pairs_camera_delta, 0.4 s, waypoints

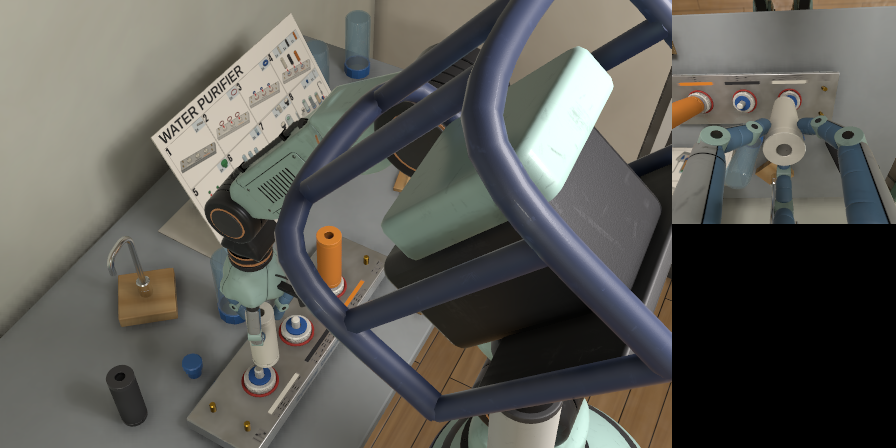R -111 141 1203, 2 66 75, -88 37 -31, 35, tips 0 -25 146, 22 13 146, -22 13 146. Base. Camera 1189, 0 -66 -75

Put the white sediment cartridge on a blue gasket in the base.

position x=-11 y=+13 z=+3 rotation rx=-0.4 ry=-1.4 rz=-0.7 grip=-14 thumb thumb_x=+0 thumb_y=+15 thumb_z=-6 index index_x=-19 index_y=-10 index_z=-9 middle middle_x=+18 middle_y=-10 middle_z=-9 | base forward=+0 left=+0 turn_left=+0.0
